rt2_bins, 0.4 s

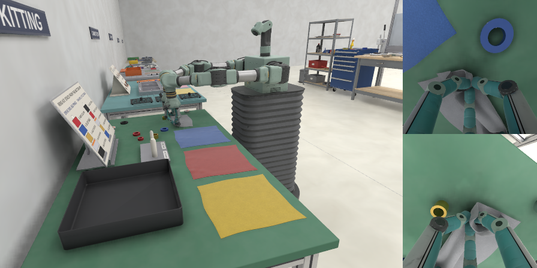R 638 -91 28, -5 0 -100, -100 1 5, 0, tips 0 -6 147, 5 6 148, -9 6 145. L 640 86 28, -4 0 -100, 100 -1 -4, 3, tips 0 11 144, 6 -3 143, -10 -6 143. Base. Camera 799 1457 481, -21 -91 -37, -97 24 -5

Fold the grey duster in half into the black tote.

0 128 128 127 128 127 128 248 128 124 130 132 130 131 125 130 130 128 128 128 128 128 128 255 128 131 130 131 126 130 125 127 130 128 128 128
